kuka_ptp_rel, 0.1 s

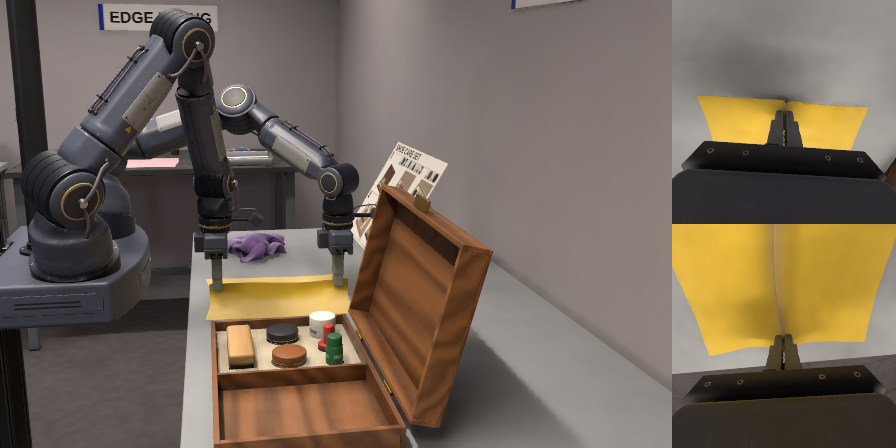R joints -36 50 -4 121 -35 24 69, 322 -11 880, 0 0 -100, -2 -100 0, 2. L joints -9 74 23 59 -47 65 44, 584 -15 880, 0 0 -100, -1 -100 0, 2. Torso joints 583. Base. Camera 319 -1468 1366, 17 96 -24, 98 -17 1

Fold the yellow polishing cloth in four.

R: PTP_REL {A1 0.68, A2 -3.17, A3 1.31, A4 0.39, A5 1.20, A6 2.86, A7 -1.43}
R: GRIP(4.1)
L: PTP_REL {A1 -0.78, A2 -1.22, A3 0.32, A4 -0.49, A5 0.80, A6 1.69, A7 -0.19}
L: GRIP(0.8)
